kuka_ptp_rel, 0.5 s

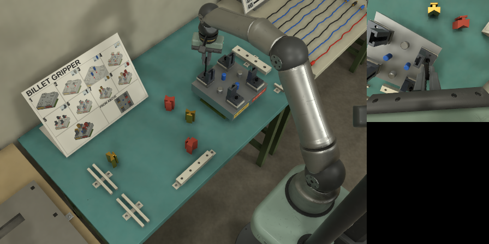R joints 10 35 -1 77 1 68 -135, 628 -110 202, 0 0 -100, 83 56 0, 6. Torso joints 538. Base. Camera -17 663 1251, 40 -40 -82, -71 -71 0

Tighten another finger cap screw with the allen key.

PTP_REL {A1 0.00, A2 0.44, A3 0.03, A4 0.07, A5 -0.01, A6 -0.49, A7 0.02}
GRIP(0.2)
